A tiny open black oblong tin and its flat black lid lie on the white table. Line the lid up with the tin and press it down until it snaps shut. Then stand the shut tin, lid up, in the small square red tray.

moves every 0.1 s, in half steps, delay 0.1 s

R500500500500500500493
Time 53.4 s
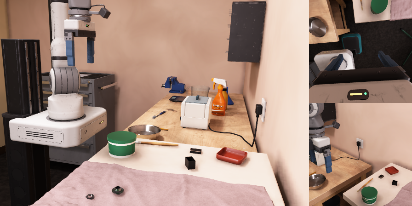C512 R448518469500600499473499404110e407442551

R505502498
R515508494500500500486
R532516488499500497500
R550524480499500497479
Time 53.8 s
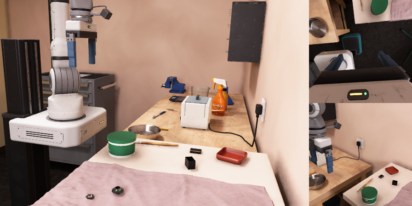C512 R452520468500600499473499404110e408442549

R569532475500500496500
R588542467498500495474
R599550462498500495500
R606552459498500495485
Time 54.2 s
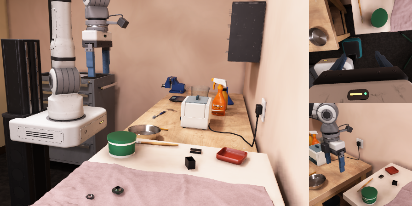C512 R466527462503600498473499404085e413441539

R609554458498500492500
R608554460498500492493
R609552461498500492500
R610552459498500492493
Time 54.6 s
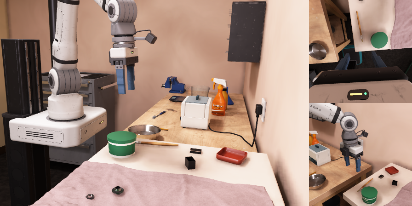C512 R492539452508600497473499404067e431444519

R609554458498500492500
R609554458498500492500
R608552460498500492500
R605550460499500493500
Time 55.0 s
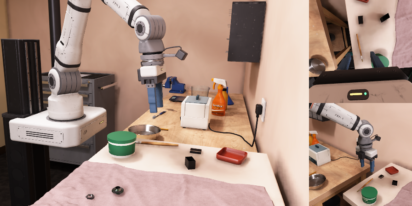C512 R512550444512599496473500404060e444450508

R591544464499500493500
R574536470498500495500
R553524479498500495500
R536516486497500496500
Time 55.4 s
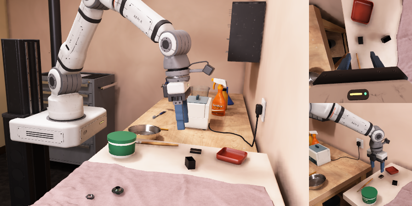C512 R530558437515599496473500404060e458461498

R519508490
hold
hold
hold
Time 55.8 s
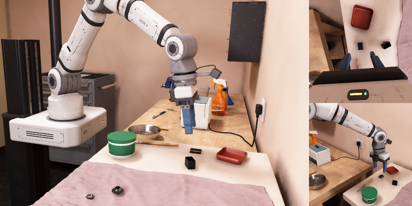C512 R534560436516599495473500404060e461464496

hold
R500502500500500500496
R503508499
R508520498500500500486
R514536496
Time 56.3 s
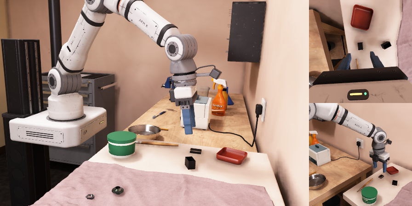C512 R534561436516599495473500404056e461464496

R517550494501500498491
R516554495
R515550494
R510536499
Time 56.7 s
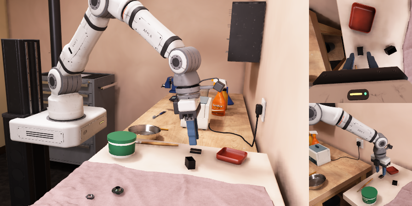C512 R537570435517598496473501404038e466469493

R504524500
R500512500
R500508500
hold
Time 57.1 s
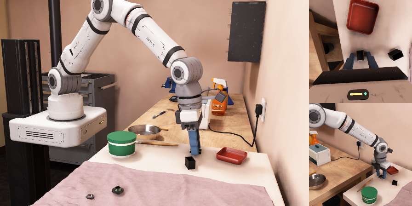C512 R538576434517598496473501404038e468472491

hold
R497502501500500500491
R496500503500500500474
hold
R496500503
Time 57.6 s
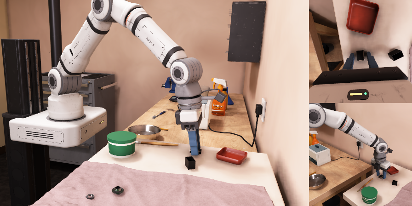C512 R538576434517598495473500404038e468471491

hold
hold
hold
hold
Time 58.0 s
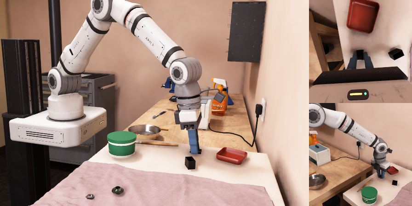C512 R538576435517598495473500404021e468471491

R500494500
R500484500
R499470497500502500500
R498460495500506500500
R497458485504516500500
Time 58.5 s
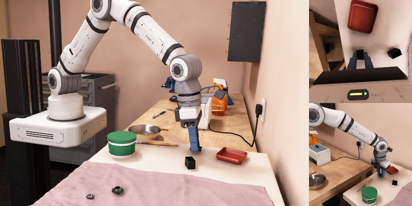C512 R538573435517598496473500404021e467470492

R494462474507526499500
R490474460510538499500
R489486450511550497500
R489494446513558498500
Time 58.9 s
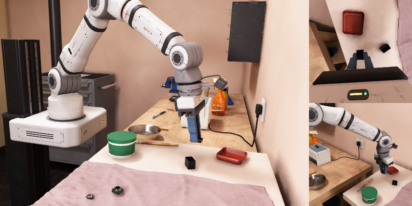C512 R536565429517599497455505411021e465470490

R489496441515560497500
R488498440515562497500
R489498439514562496500
R488500443513560498500
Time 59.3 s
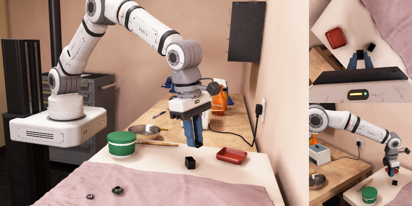C512 R534564417518598500422514439021e465475483

R490502448513556498500
R492506457510546499500
R494510467507534499500
R496510479504520497500
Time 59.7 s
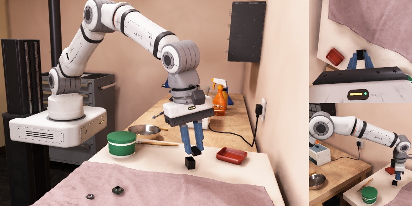C512 R532565406520598501405520476021e464481476

R499508490501510498500
R499504497
hold
hold
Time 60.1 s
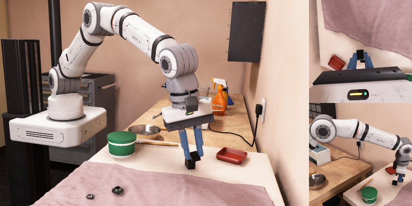C512 R531567403521598500403521486021e464483474

hold
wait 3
R497500510502500501500
R494500519
R492502526
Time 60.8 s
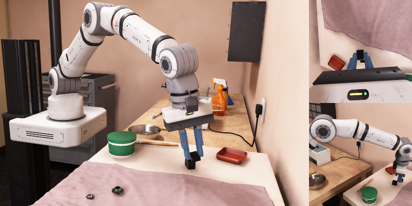C512 R531567404521598501403521486021e464483474

R492504526
R494506519
R497506514
R498508508
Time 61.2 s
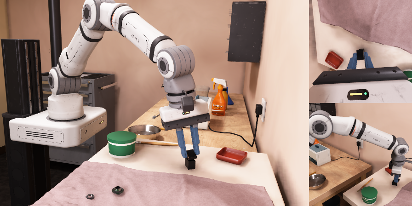C512 R530568409521598501403520486021e463479478

R499508502
R500508500
R500506500
R501504503
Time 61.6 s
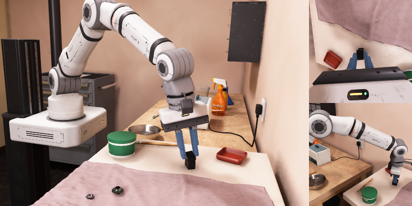C512 R530570410521598501403520486021e463479477

R501500503
R503500504
R502500505
R503502504494498506500
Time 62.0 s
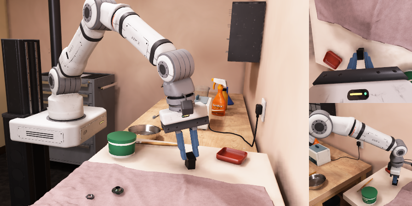C512 R530570411520598501403520486021e464479478

R502502501487498511500
R502502501482498515500
R499504502480498519500
R499504502482498520500
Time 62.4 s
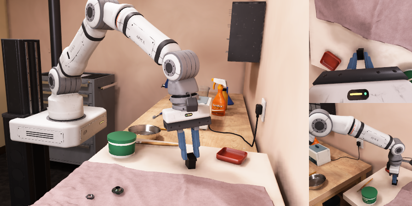C512 R530571411514599494402513484021e465478480

R500504500485500514500
R500502500491500509500
hold
hold
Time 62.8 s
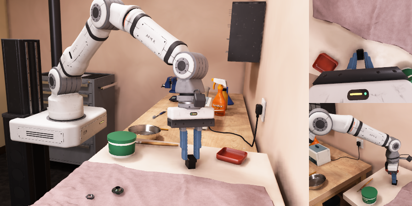C512 R530571411503599484402500482021e468478483

hold
R500502500
R500506500
R500510500
R500514500
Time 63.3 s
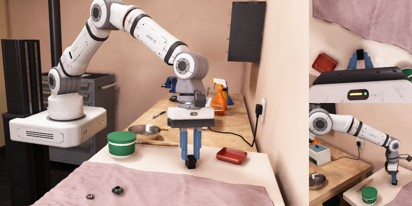C512 R530572411503599483402500482021e469478483

R500518500
R500520500
R500520500
hold
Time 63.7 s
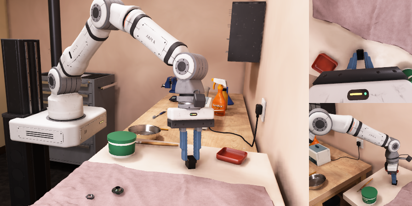C512 R530572411503598482402500482021e469478483

hold
R500512500
R500504500
R500496500
R502486501
R509476505
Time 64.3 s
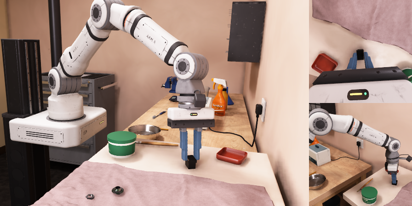C512 R530572411503599483402500482021e469478483

R521472512
R541474521
R562478528
R580488538
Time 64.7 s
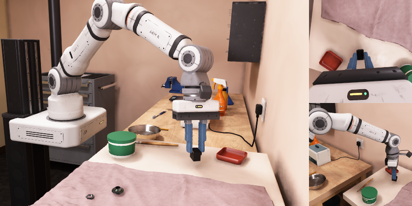C512 R535567413503599483402500482021e470478485

R591496542
R585502541
R571502533
R549500523
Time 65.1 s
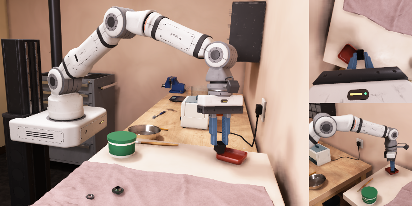C512 R555565422503599483402500483021e482488488

R531500515
R514500508
hold
hold
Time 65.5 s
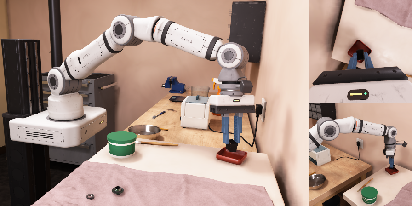C512 R560565425503599483402500482021e484491488

hold
R502506501
R505512503
R507518504
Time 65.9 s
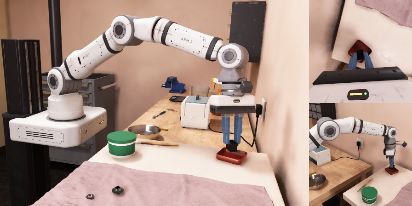C512 R561566425503599484402500482021e485491488

R509520505
R507520504
R503514502
R500508500
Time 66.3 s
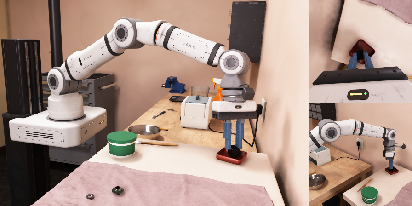C512 R562570426503599484402500482021e486493488

hold
hold
R500502500500500500517
hold
hold
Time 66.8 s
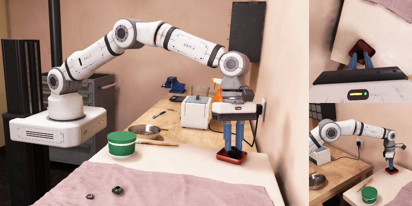C512 R562571426503599483402500482022e486493488

hold
hold
hold
R500498500
